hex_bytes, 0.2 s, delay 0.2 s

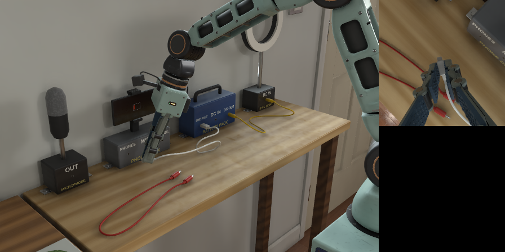R -102 501 989, -34 94 -8, -21 0 98, 12. Base. Camera 575, 0 40 92, 100 1 0

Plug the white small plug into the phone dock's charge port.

7379037C76E17F6B2EF2F800800800
